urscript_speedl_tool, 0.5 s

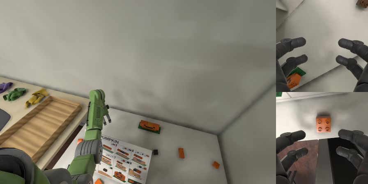R -53 836 4, 0 100 0, 92 1 -38, 55, tips 18 -35 135, 18 36 136, -18 35 135, -18 -35 135. L -255 725 465, -1 100 0, -54 0 84, 55, tips 18 35 135, 18 -36 135, -18 -35 135, -18 35 135. Base. Camera 1626, 0 69 73, 100 1 0

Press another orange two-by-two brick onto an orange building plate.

speedl(in_tool([-0.002, -0.007, 0.001, 0.00, 0.00, 0.00]), a=5) # right
rq_move(144) # right
set_thumb([0.000, 0.000, 0.000]) # right
set_index([0.000, 0.000, 0.000]) # right
set_middle([0.000, 0.000, 0.000]) # right
set_ring([0.000, 0.000, 0.000]) # right
speedl(in_tool([0.006, 0.005, 0.003, 0.00, 0.00, 0.00]), a=5) # left
rq_move(144) # left
set_thumb([0.000, 0.000, 0.000]) # left
set_index([0.000, 0.000, 0.000]) # left
set_middle([0.000, 0.000, 0.000]) # left
set_ring([0.000, 0.000, 0.000]) # left
set_base([0.000, -0.003, -0.003])
